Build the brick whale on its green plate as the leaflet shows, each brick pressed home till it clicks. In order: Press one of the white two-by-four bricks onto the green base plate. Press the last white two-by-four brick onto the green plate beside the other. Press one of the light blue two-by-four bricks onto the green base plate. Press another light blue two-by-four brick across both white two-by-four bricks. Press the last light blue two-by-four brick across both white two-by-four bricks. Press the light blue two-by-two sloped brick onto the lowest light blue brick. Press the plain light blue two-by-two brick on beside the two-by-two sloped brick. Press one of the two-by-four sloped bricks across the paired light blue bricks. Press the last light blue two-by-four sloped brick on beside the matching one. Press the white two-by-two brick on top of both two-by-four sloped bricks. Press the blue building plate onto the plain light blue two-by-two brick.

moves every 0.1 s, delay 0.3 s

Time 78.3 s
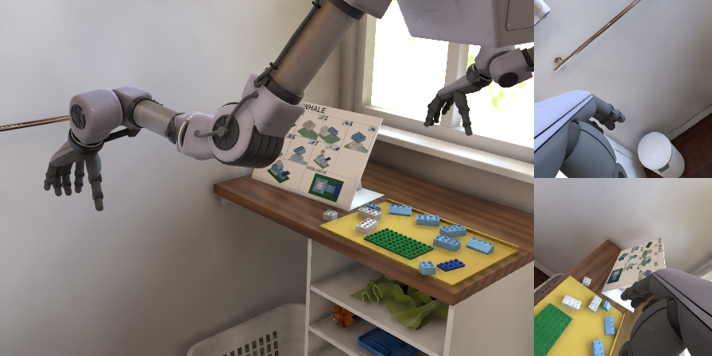C520 R614605653500600500435500576096t515488623i526605624m505606625r484606622l460602603e693521596 L409617554500600500565500424096t515512623i526395624m505394625r484394622l460398603e492567491

hold
B500498505
B501492517
B502483534
B503475550
B504470560
B505467567
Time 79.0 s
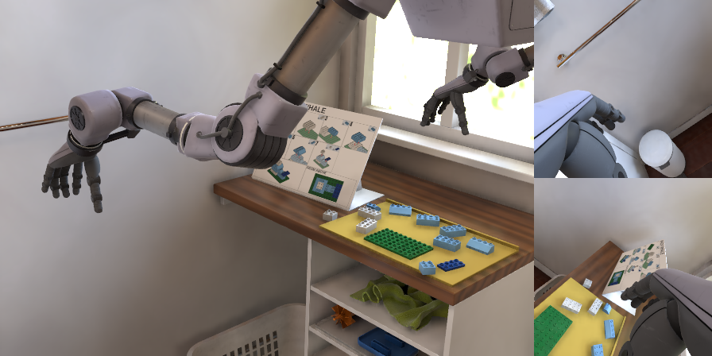C520 R609605656500600500431500572096t515488623i526605624m505606625r484606622l460602603e691521603 L409617547500600500569500428096t515512623i526395624m505394625r484394622l460398603e495567489

B505466569
B505467567
B504471559
B503477547
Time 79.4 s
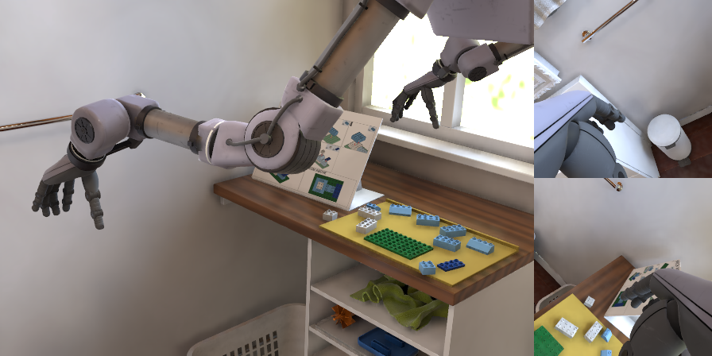C520 R589605669500600500418500558096t515488623i526605624m505606625r484606622l460602603e680521633 L414617524500600500582500442096t515512623i526395624m505394625r484394622l460398603e510567483

B502485532
B501493515
hold
hold
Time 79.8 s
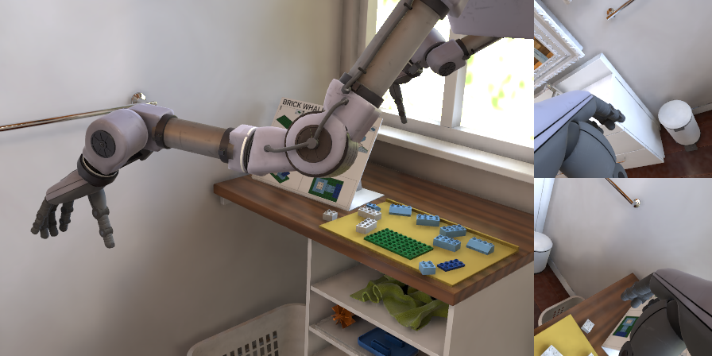C520 R573605676500600500411500545096t515488623i526605624m505606625r484606622l460602603e668521653 L421617507500600500589500455096t515512623i526395624m505394625r484394622l460398603e521567480

hold
hold
hold
R500501500e500501500 L500501500
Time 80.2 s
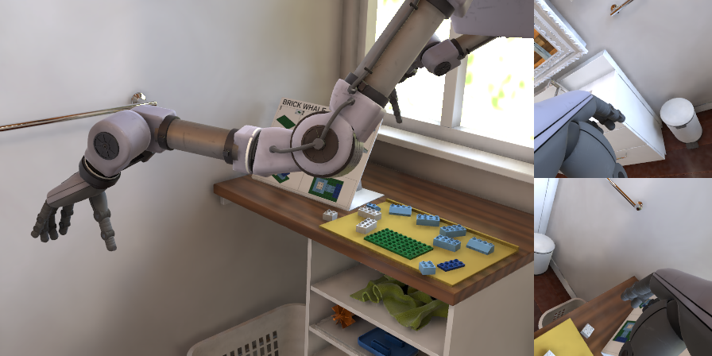C520 R572605676500600500411500545096t515488623i526605624m505606625r484606622l460602603e667521654 L421617506500600500589500455096t515512623i526395624m505394625r484394622l460398603e522567480

R500505500e500505500 L500505500e500505500
R500512500e500512500 L500512500e500512500
R500519500e501523497 L500519500e500519500
R500525500e503537490 L500524500e500521501
R499527500e503541487 L500526500e500522501
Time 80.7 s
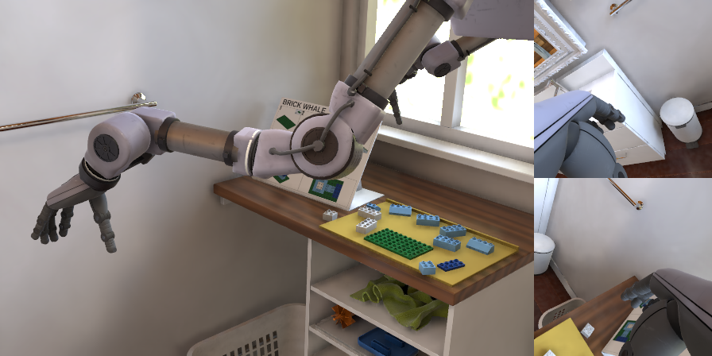C520 R572608676500600500411500545096t515488623i526605624m505606625r484606622l460602603e667524653 L421620506500600500589500455096t515512623i526395624m505394625r484394622l460398603e522569480

R499524499e501534492 L500524500e500521501
R500520500e500521500 L500520500e500521500
R500520500e500521500 L500521500e500521500
R500521500e500522500 L500522500e500521500
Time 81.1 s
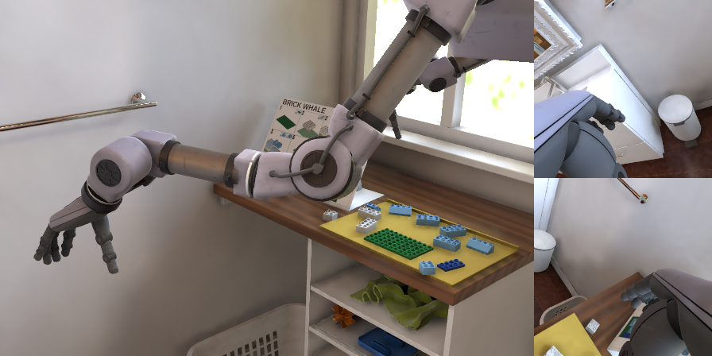C520 R572619676500600500411500545096t515488623i526605624m505606625r484606622l460602603e669539649 L421631506500600500589500455096t515512623i526395624m505394625r484394622l460398603e522579480

R500520500e500520501 L500520499e500521500
R500519500e499516503 L500518500e500520499
R500520500e500519501 L500520500e500521500
R500521500e500522500 L500521500e500521500
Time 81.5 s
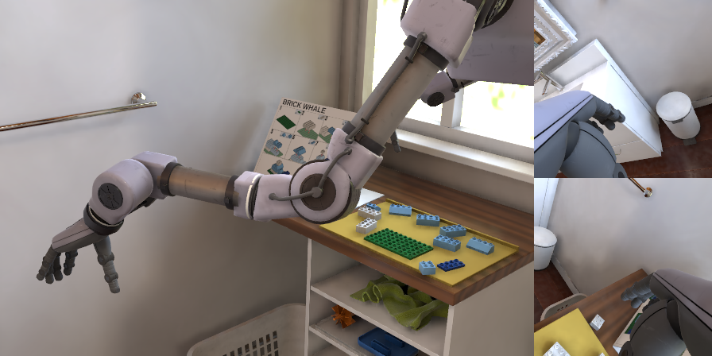C520 R572627676500600500411500545096t515488623i526605624m505606625r484606622l460602603e669548650 L421639506500600500589500455096t515512623i526395624m505394625r484394622l460398603e522587480

R500519500e499518502 L500519500e500521500
R499515500e497503512 L500514500e500520498
R500508500e496493514 L500508500e500514498
Re497494508
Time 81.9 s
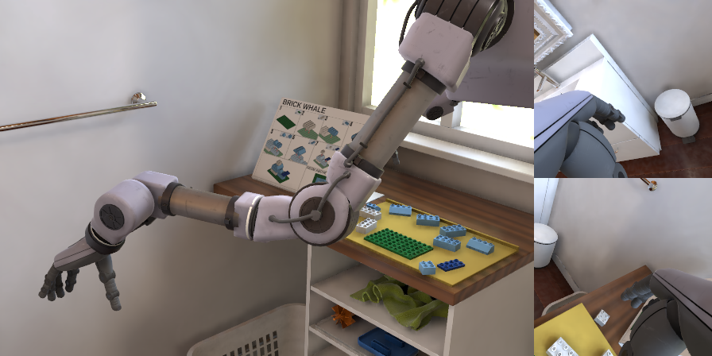C520 R572636676500600500411500545096t515488623i526605624m505606625r484606622l460602603e669556650 L421648506500600500589500455096t515512623i526395624m505394625r484394622l460398603e522596480

hold
hold
hold
hold
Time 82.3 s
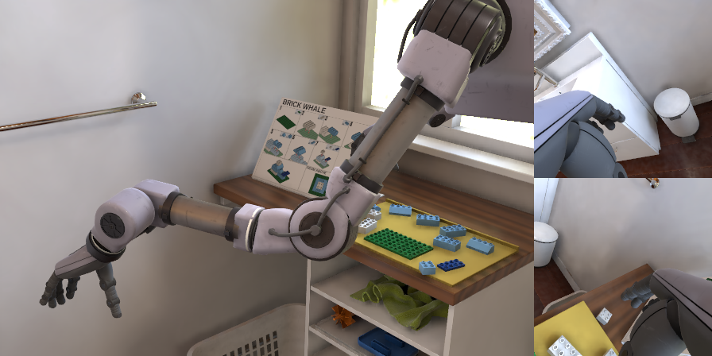C520 R572638676500600500411500545096t515488623i526605624m505606625r484606622l460602603e667554654 L421650506500600500589500455096t515512623i526395624m505394625r484394622l460398603e522600480

hold
Rr501490501l500498501
Rr504458494l505476507
Rr505437467l511447495
Rr504448447l512439467
Rr501477457l507461453
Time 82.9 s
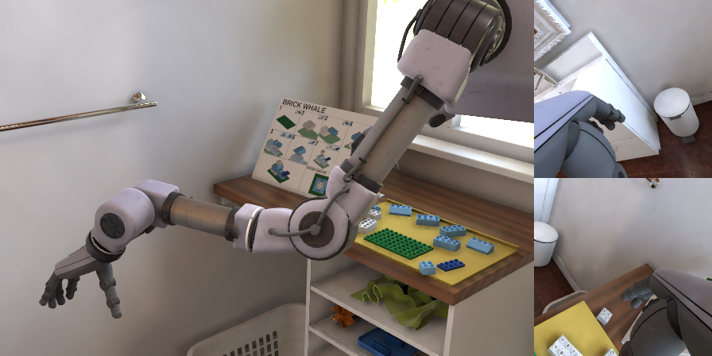C520 R572638676500600500411500545096t515488623i526605624m505606625r484600622l461600604e667554654 L421650506500600500589500455096t515512623i526395624m505394625r484394622l460398603e522600480

Rr500496478l502489465
Rr500499493l499502485
Rr500500495l500501494
R500501500t500503501i500497501m500496500
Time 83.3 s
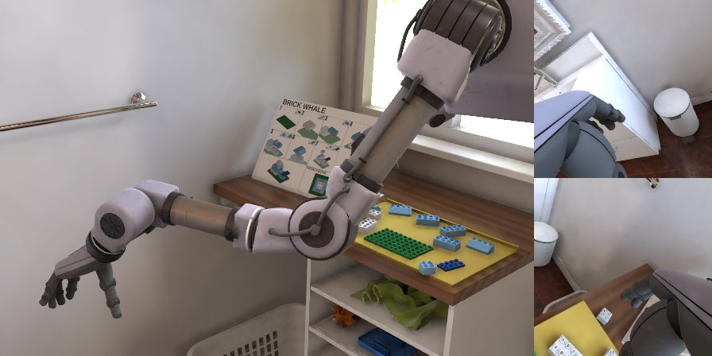C520 R572638676500600500411500545096t515488623i526605624m505606625r489540573l474536570e667554654 L421650506500600500589500455096t515512623i526395624m505394625r484394622l460398603e522600480

R500503500t500507501i499493501m500493500r500501498
R500506500500501500500t500510501i499490501m500490500
R499510499500502500500t500511501i499490500m500489500
R498514498500503500500t500510500i499490500m500489500
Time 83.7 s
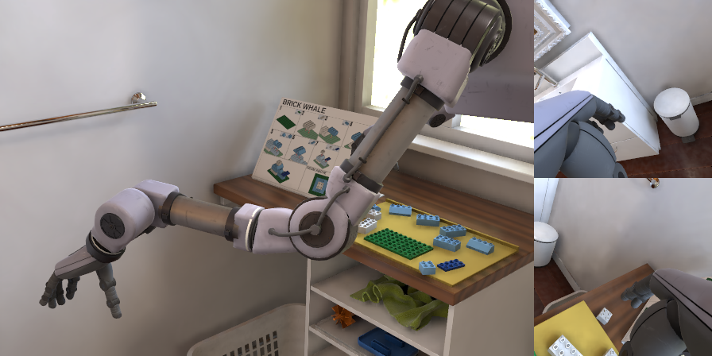C520 R572638676500600500410500545096t515489623i526604625m505604625r489540567l473537560e668556652 L421650506500600500589500455096t515512623i526395624m505394625r484394622l460398603e522600480

R497517497500503500500t500511500i499490500m500489500
R498518497500503500500t500511500i499489500m500489500
R498519497500503500500t500511500i499490500m500489500
R498519498500503500500t500501500i500501500m500499500
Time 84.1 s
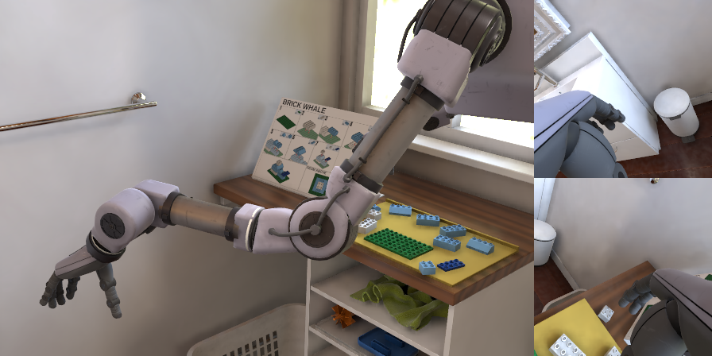C520 R572643676500600500412500547073t515502625i524590626m505591625r489540566l473537560e669572641 L421650506500600500589500455096t515512623i526395624m505394625r484394622l460398603e522600480

R498518498500503500500t500509499i500497499m500496499r500500499l500500499
R498518498500503500500t500499500i500497500m500498500r500500499l500500499
R498518497501503500500t500503500m500495500r500500501l500501500
R498519497501503500500t500504500i500498500m500498500r500500501
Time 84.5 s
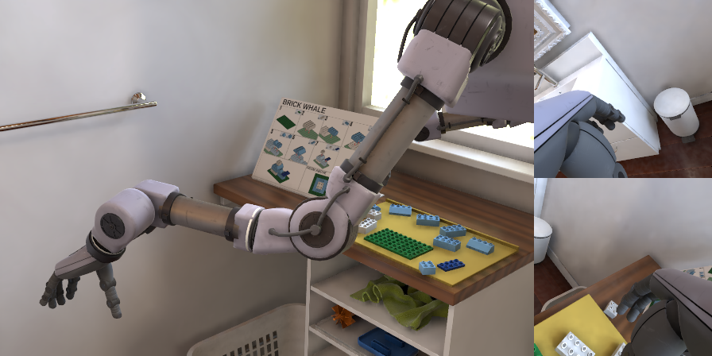C520 R571651674500600500414500551055t515512625i524582626m505582625r489540566l473537560e665585631 L421650506500600500589500455096t515512623i526395624m505394625r484394622l460398603e522600480

R498518498500503500500t501517498i499493499m500493499r500500498l500500499
R499518498500503500500t500501500i500498500m500499500r500500499l500499500
R498518498500503500500t500501500i500498500m500498500
R498517498500503500500t499493501i500502501m500502501r500500501l500500501
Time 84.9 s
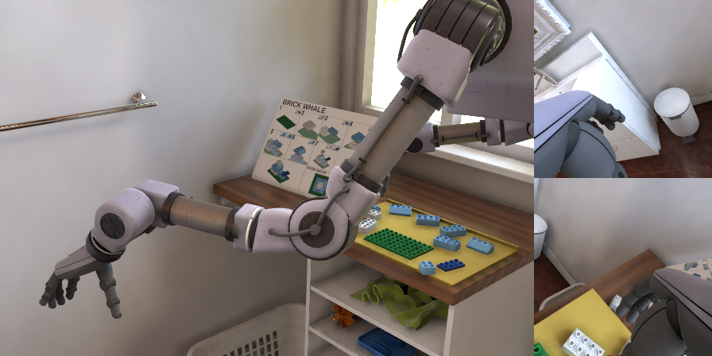C520 R570659673500600500417500555046t515517624i523578625m505577625r489540566l473538559e661594622 L421650506500600500589500455096t515512623i526395624m505394625r484394622l460398603e522600480

R499514499i500501500
R500511499500502500500i500501500
R500507499t500499500
R499504499
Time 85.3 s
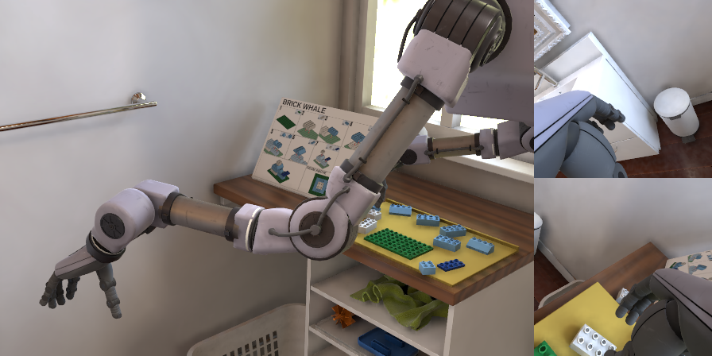C520 R569666672500600500419500558041t515519624i523576626m505575625r489540566l473537559e656598617 L421650506500600500589500455096t515512623i526395624m505394625r484394622l460398603e522600480

hold
hold
hold
R500501500
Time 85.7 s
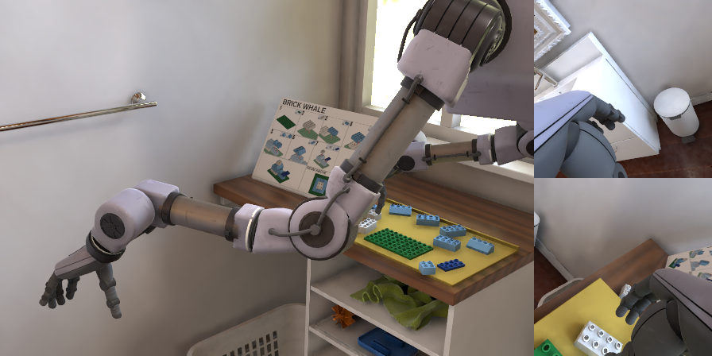C520 R569669672500600500420500560044t515518625i523576625m505576626r489540566l473538560e655600615 L421650506500600500589500455096t515512623i526395624m505394625r484394622l460398603e522600480

R500503501
R499505501
R499506501
R499506501500501500500
R499506501
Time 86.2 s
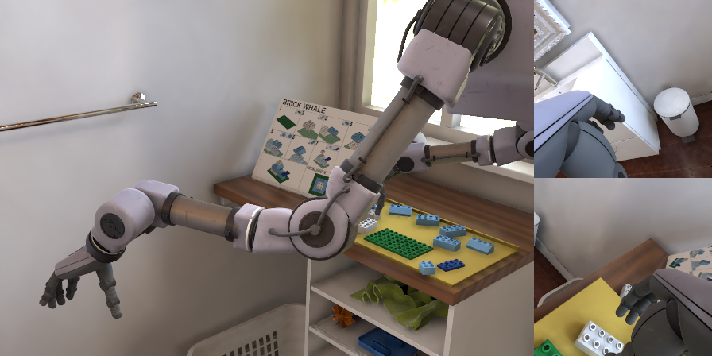C520 R569670672500600500420500560044t515518625i523576625m505576626r489540566l473538560e654600615 L421650506500600500589500455096t515512623i526395624m505394625r484394622l460398603e522600480

R499506500
R499505500
R499505501
R499505501
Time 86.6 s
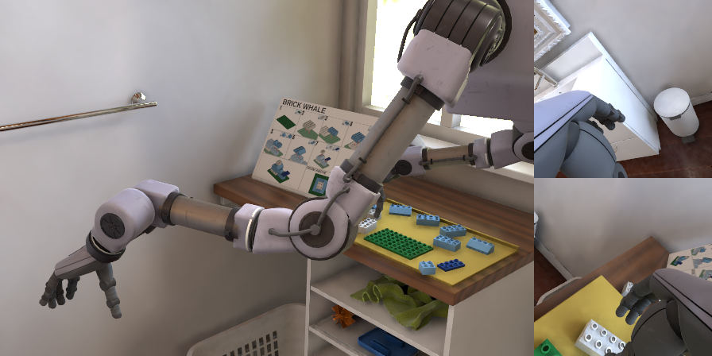C520 R569673673500600500420500560044t515518625i523576625m505576626r489540566l473538560e652602614 L421650506500600500589500455096t515512623i526395624m505394625r484394622l460398603e522600480

R499506501
R500506500
R501506500
R501506500
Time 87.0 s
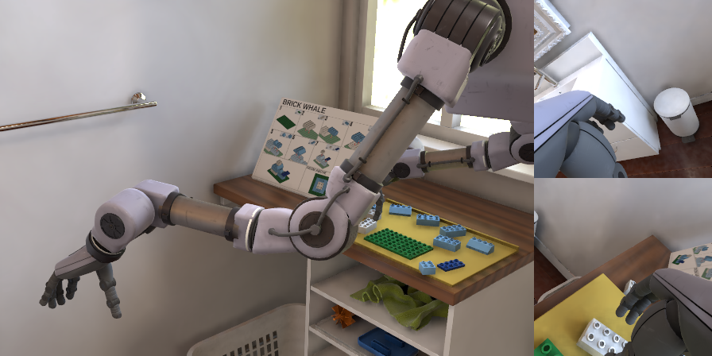C520 R568675673500600500420500560044t515518625i523576625m505576626r489540566l473538560e651603613 L421650506500600500589500455096t515512623i526395624m505394625r484394622l460398603e522600480

R500505500
R499506500
R500506500
R500505500
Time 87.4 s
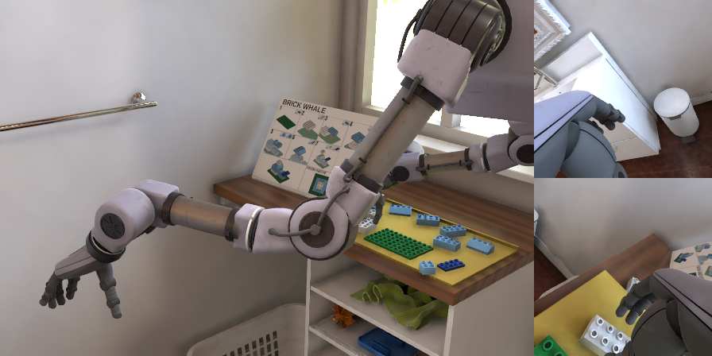C520 R568678673500600500420500560044t515518625i523576625m505576626r489540566l473538560e650603613 L421650506500600500589500455096t515512623i526395624m505394625r484394622l460398603e522600480

R500505500
R500506500
R500506500
R500506500
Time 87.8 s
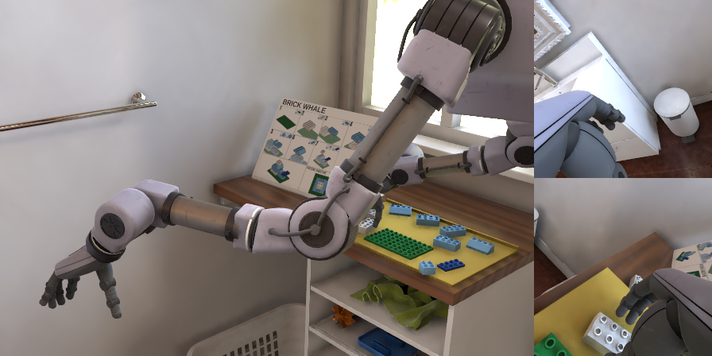C520 R568680673500600500420500560044t515518625i523576625m505576626r489540566l473538560e648604612 L421650506500600500589500455096t515512623i526395624m505394625r484394622l460398603e522600480

R500506500
R500506500
R500500500m500501500
R501500499
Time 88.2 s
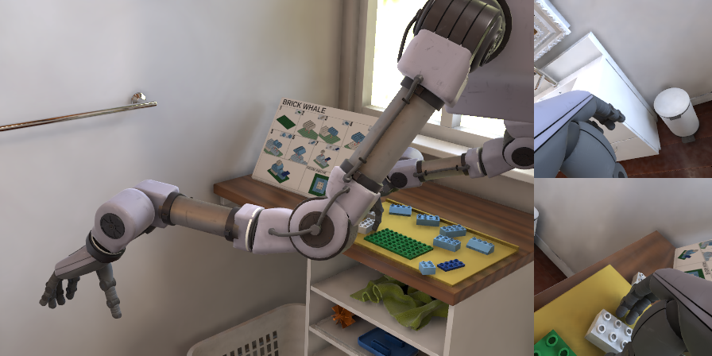C520 R568683673500600500420500560044t515517625i523576625m505575625r489540566l473538560e647605611 L421650506500600500589500455096t515512623i526395624m505394625r484394622l460398603e522600480

Ri500501500
hold
hold
hold
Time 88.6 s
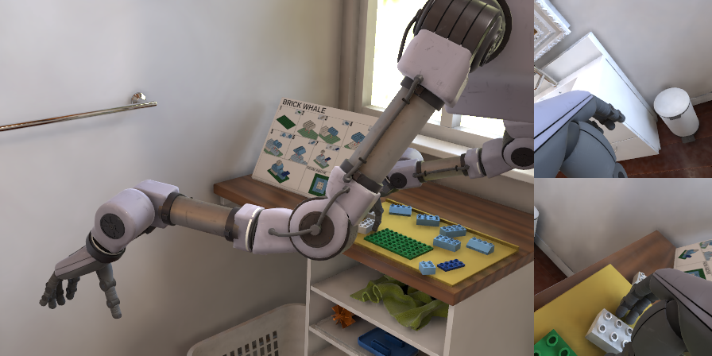C520 R568683673500600500420500560044t515517625i523576625m505576625r489540566l473538560e647605611 L421650506500600500589500455096t515512623i526395624m505394625r484394622l460398603e522600480

R500498500t500502500i500498500m500498500
R500496499501501500500t500505500i500495500m500495500
R500496500t500505500
R501498499t500505500i500495500m500495500
R500498500t500505500i500495500m500495500
R500498500t500505500i500495500m500495500
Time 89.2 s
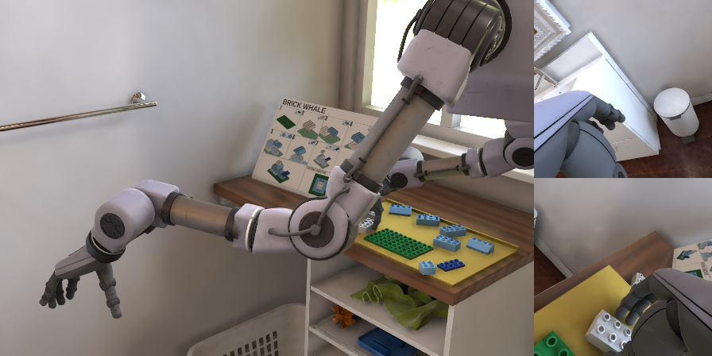C520 R568681673500600500421500561036t515521625i523572625m505572625r489540566l473538560e647605611 L421650506500600500589500455096t515512623i526395624m505394625r484394622l460398603e522600480

Rt500505500i500495500m500495500
Rt500506498i500497499m500498499
Rt502519495i499492498m500493497r500500498l500500498
R500499500t503530489i499487495m500487494r500500497
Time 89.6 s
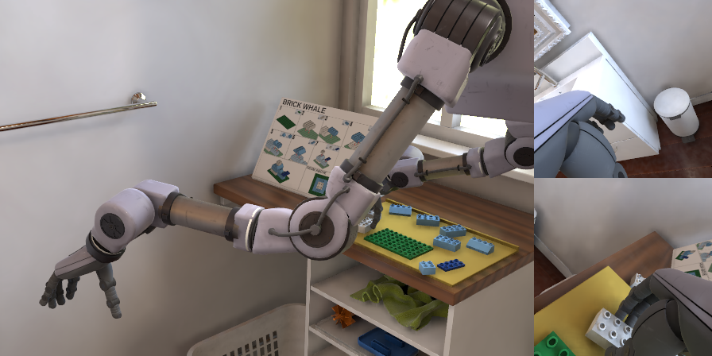C520 R568681673500600501421500561029t515524625i522568626m505568626r489540566l473538560e648604611 L421650506500600500589500455096t515512623i526395624m505394625r484394622l460398603e522600480

R500493500t503532488i499484495m500485494l500500497
R501488499t503532488i499483495m500484494r500500497
R505486492500503500500r500500497l500500498
R510488482500507500500t504531488l500500498
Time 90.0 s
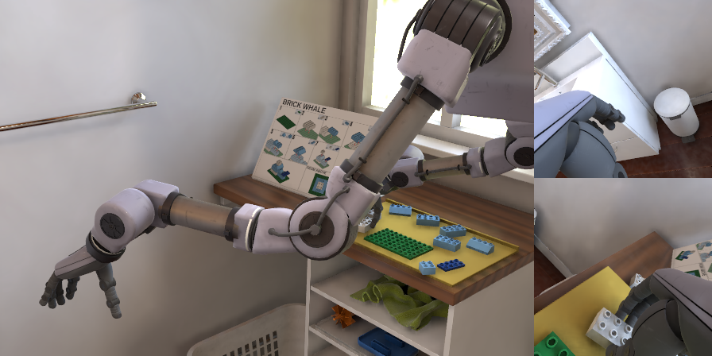C520 R568679673500600501421500561026t515527624i522567625m505568625r489540563l473538558e649604611 L421650506500600500589500455096t515512623i526395624m505394625r484394622l460398603e522600480

R517494470500511500500r500500497l500500498
R521499464499513500500
R517502469499511500500r500501497l500501498
R511503480500508500500
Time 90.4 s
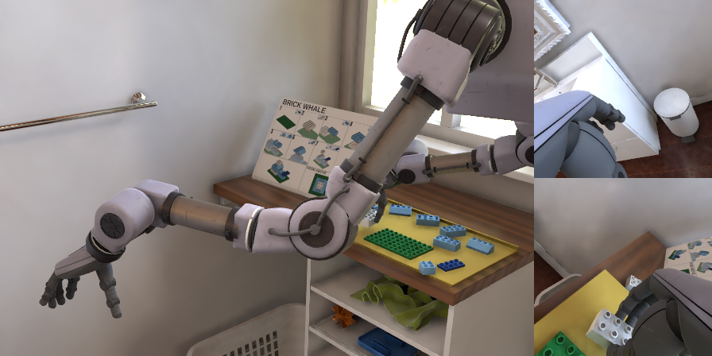C520 R573675666500600501427499568026t514527624i522567625m505567625r489540560l473538555e655602606 L421650506500600500589500455096t515512623i526395624m505394625r484394622l460398603e522600480

R505502492
Rt505531488r500501499l500501498
hold
hold
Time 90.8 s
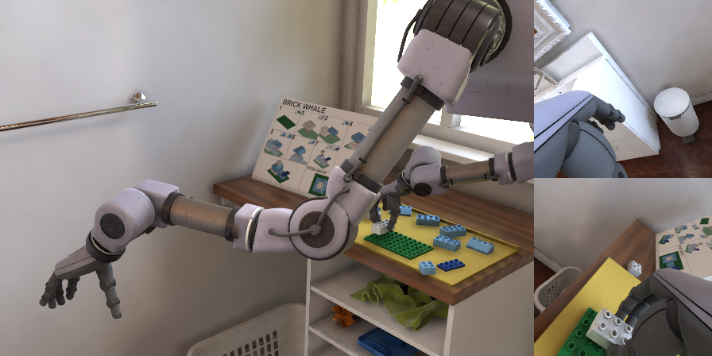C520 R579675657500600500436500577026t514527624i522567625m505567625r488541557l473539553e659602596 L421650506500600500589500455096t515512623i526395624m505394625r484394622l460398603e522600480

R502501498502500502500r500501499l500501499
R504502496504501504500
R504505496503501503500
R501507499
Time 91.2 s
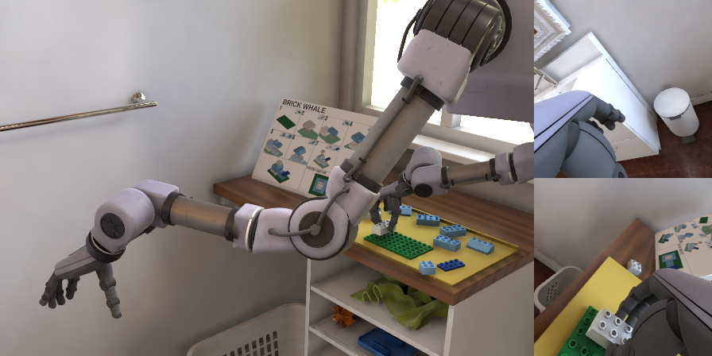C520 R579675657499600502435498576026t515527624i522567625m505567625r488542556l472540551e660602595 L421650506500600500589500455096t515512623i526395624m505394625r484394622l460398603e522600480

R499506503
R499505503
R500504503
R500504502
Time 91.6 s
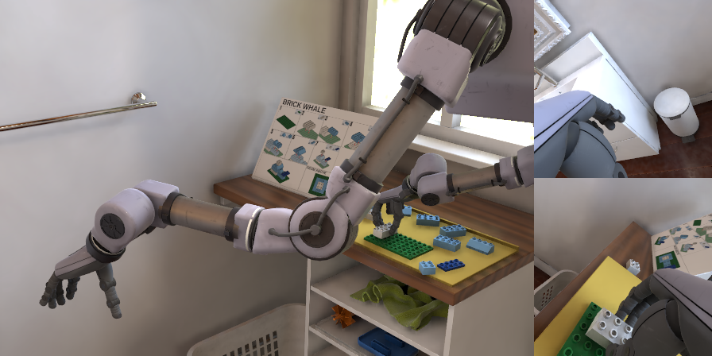C520 R580678656496600504436494577026t515527624i522567625m505567625r488543556l472540551e660602594 L421650506500600500589500455096t515512623i526395624m505394625r484394622l460398603e522600480

R501505501
R503509499
R504512497
R505515496500500499500
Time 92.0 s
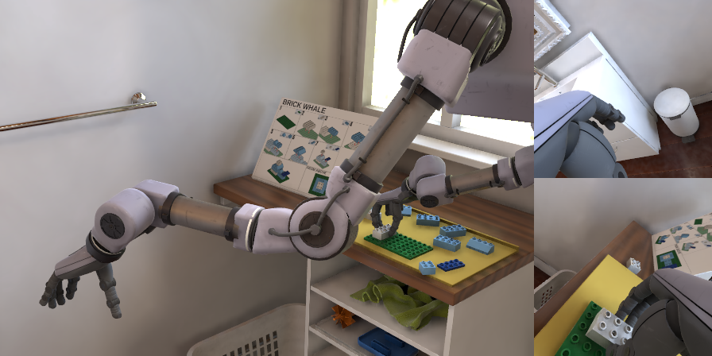C520 R579679657496600504436494577026t515526624i522567625m505567625r488543556l472540551e659602594 L421650506500600500589500455096t515512623i526395624m505394625r484394622l460398603e522600480

R505514496
hold
hold
R503507498t502524493i499488497m500488496
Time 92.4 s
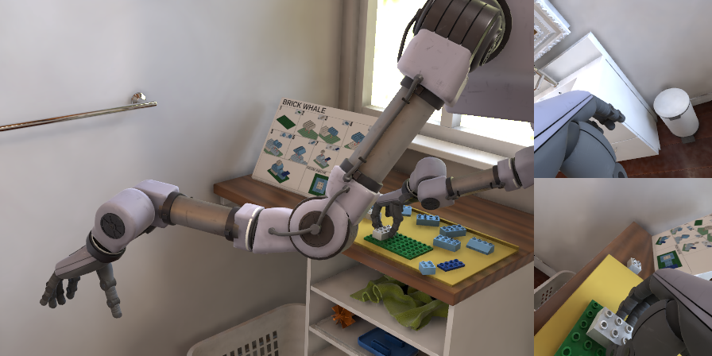C520 R579680657495600505436493576025t515527624i522567625m505567625r488543556l472540551e659602593 L421650506500600500589500455096t515512623i526395624m505394625r484394622l460398603e522600480

R500502499t501508498i500496499m500496499
R500501500t500499500i500501500m500499500
Rm500501500
Ri500501500
Rt500500499i500501500m500501500
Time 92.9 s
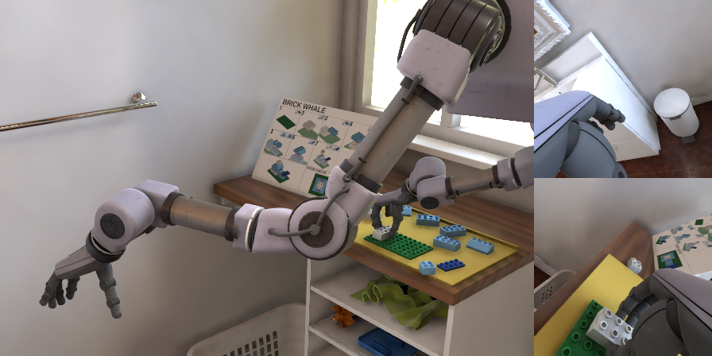C520 R579680657496600504436494576027t515526624i522567625m505568625r488543556l472540551e659602594 L421650506500600500589500455096t515512623i526395624m505394625r484394622l460398603e522600480

R500500499t500498500i500503500m500503500
R500499500t500493500i501507500m500507500r500499503l500499502
R500492500i501506500m500507500r500499505l500499504
R500485500t500496501i500503500m500503500r500499505l500499504
R499485501r500499506l500499505
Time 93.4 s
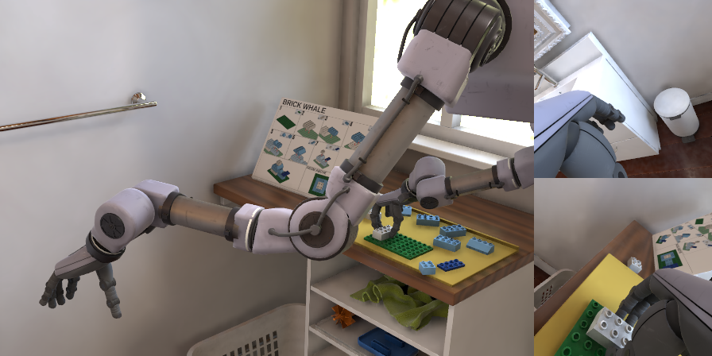C520 R579680657496600504436494577032t515523624i523571625m505571625r488543556l472540551e659602594 L421650506500600500589500455096t515512623i526395624m505394625r484394622l460398603e522600480

R497489503r500499505l500499504
R493493508498500499500t500501500r500499504l500499504
R490497512497500498500
R488500514497500497500
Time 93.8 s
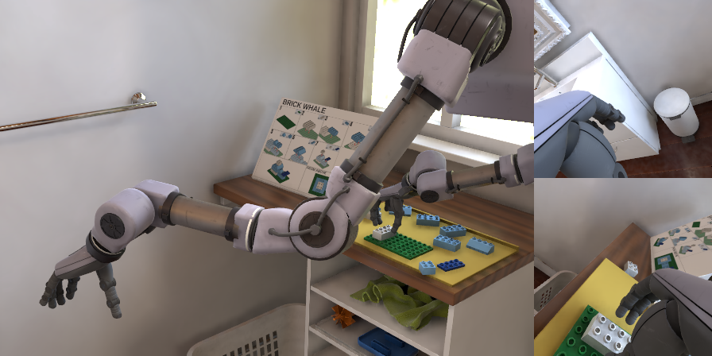C520 R579675657496600504436494577042t515518625i523575625m505575625r489541563l473538556e661601595 L421650506500600500589500455096t515512623i526395624m505394625r484394622l460398603e522600480

R490503511r500500501
R495506507499499499500
R500509502
R503512499
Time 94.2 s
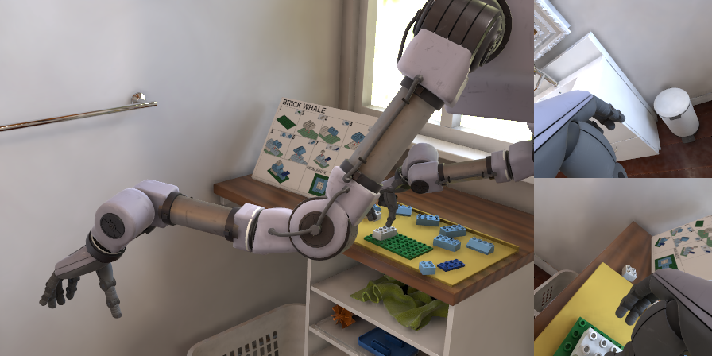C520 R575674662500600501436499577041t515519624i523575625m505575625r489540565l473538559e656603600 L421650506500600500589500455096t515512623i526395624m505394625r484394622l460398603e522600480

R503513496
R506517495t501501500
R507520494500501499500
R508520494
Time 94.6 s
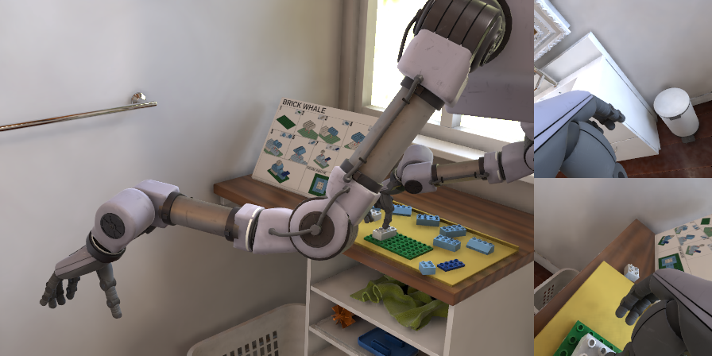C520 R574676663500600500435500576042t514518624i523575625m505575625r489540566l473538559e655604600 L421650506500600500589500455096t515512623i526395624m505394625r484394622l460398603e522600480

R507520494
Rt500500502
hold
R506517496t500498503
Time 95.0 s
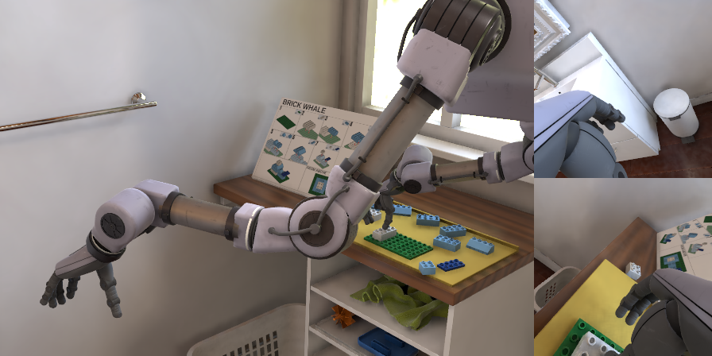C520 R575677662501600499435502576040t515520623i523575625m505575625r489540566l473538559e655604600 L421650507500600500589500455096t515512623i526395624m505394625r484394622l460398603e522600480

R502508498t501498503
R499498501t501494503i500503500m500503500
R498491502t501489502i501506500m500506500
R499486504t501485500i501509500m500509500
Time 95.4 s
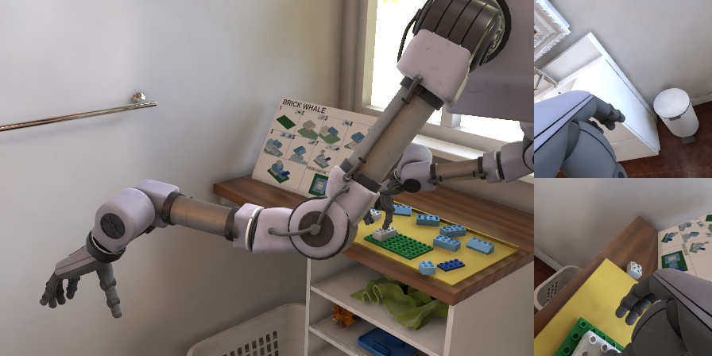C520 R575676662502600498435503576039t515521624i523575625m505575625r489540566l473538559e655604601 L421650506500600500589500455096t515512623i526395624m505394625r484394622l460398603e522600480

R500482510t500486499i501510500m500510500
R501481517t499490499i501511500m500511500
R501486528501499501500i501508500m500509500
R502494536m500505500
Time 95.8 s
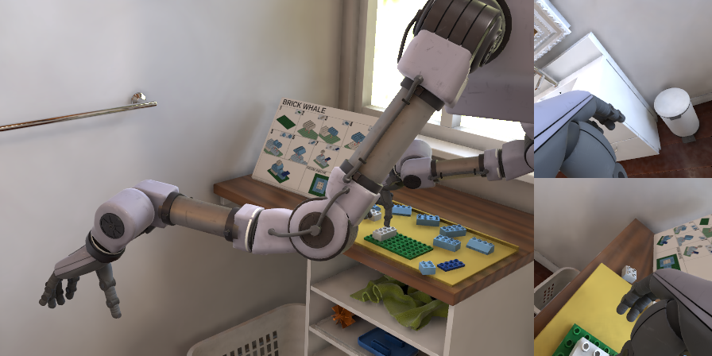C520 R574671664501600500436501577062t516507625i524584625m505584625r489540566l473538559e656602603 L421650506500600500589500455096t515512623i526395624m505394625r484394622l460398603e522600480

R501500542500499500500
R501502544
R501507540500499500500
R502513532
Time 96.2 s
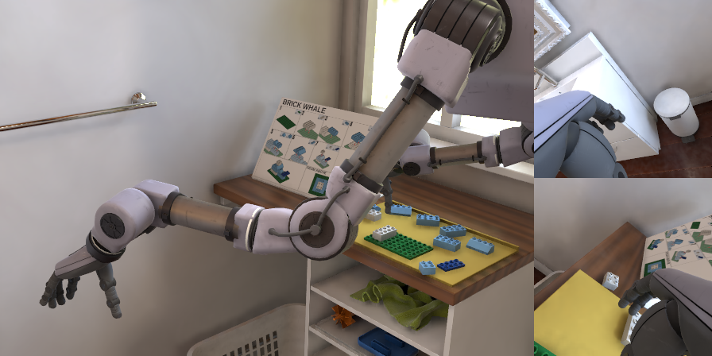C520 R574668679500600500435500576076t515501625i525592625m505592626r489540566l473538559e656598617 L421650506500600500589500455096t515512623i526395624m505394625r484394622l460398603e522600480

R501514521
R500511513
R500507506
hold
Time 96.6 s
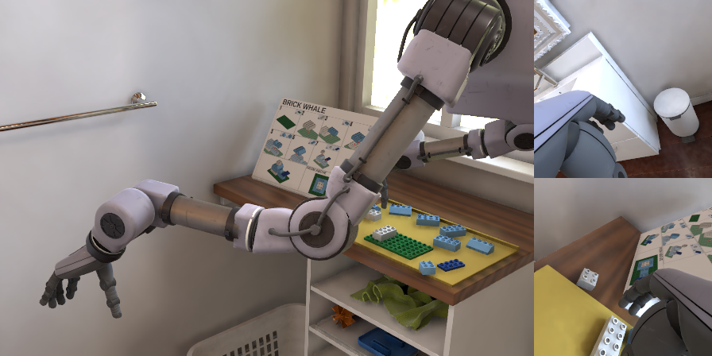C520 R574672693500600500434500575076t515501625i525592625m505592626r489540566l473538559e650598625 L421650506500600500589500455096t515512623i526395624m505394625r484394622l460398603e522600480

hold
R500500500
R500501500
R501506500
R501511499t500499500i500499500m500498500
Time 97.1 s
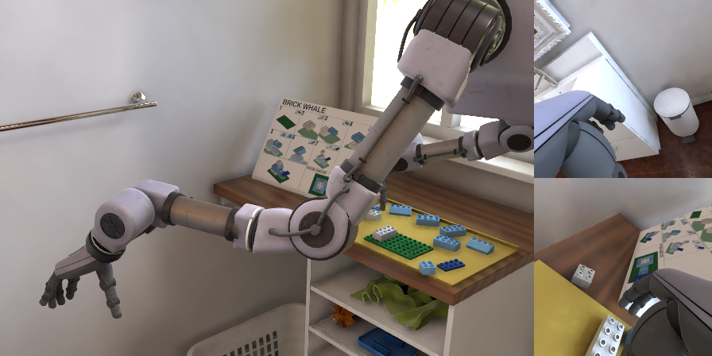C520 R574674694500600500434500575076t515501625i525592625m505592626r489540566l473538559e648599625 L421650506500600500589500455096t515512623i526395624m505394625r484394622l460398603e522600480

R500513499t500502500i500495500m500495500
R500513499
R501510500i500495500m500495500
R500506500t500502500i500495500m500495500
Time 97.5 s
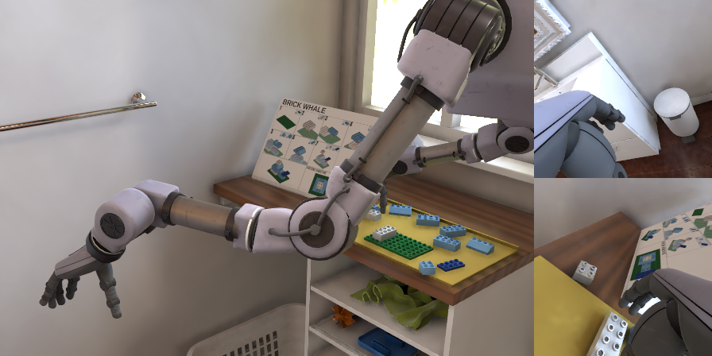C520 R574678694500600500434500575074t515501625i524590625m505590626r489540566l473538559e646600624 L421650506500600500589500455096t515512623i526395624m505394625r484394622l460398603e522600480

Rt500502500i500495500m500495500
R500501500i500495500m500495500
Rt500502500i500495500m500495500
R500499500t500502500i500495500m500495500
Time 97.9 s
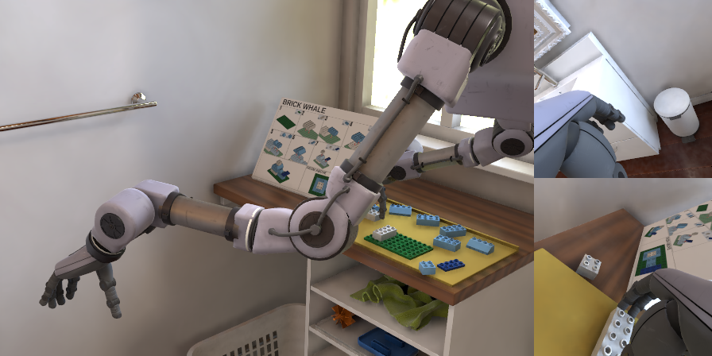C520 R574681694500600500434500575065t515504625i524584625m505584626r489540566l473538559e644601623 L421650506500600500589500455096t515512623i526395624m505394625r484394622l460398603e522600480

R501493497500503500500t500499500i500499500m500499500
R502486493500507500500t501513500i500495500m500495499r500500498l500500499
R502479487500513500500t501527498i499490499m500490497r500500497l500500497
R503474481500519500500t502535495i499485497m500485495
